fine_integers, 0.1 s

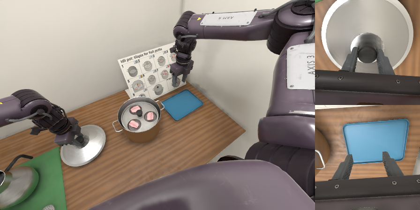R 556 -319 183, 0 0 -100, 23 -97 0, 59. L 476 247 60, 0 0 -100, 98 -19 0, 37. Base. Camera 127 -27 622, 58 -22 -79, -36 -93 0
55619,-31892,18267,31183,3675,-35,5935,47556,24709,5995,24155,20021,-6,3687,0,0,0

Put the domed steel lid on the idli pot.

55622,-31885,18265,31187,3674,-38,5935,47576,24689,7164,24148,20015,16,2709,-2,5,-4
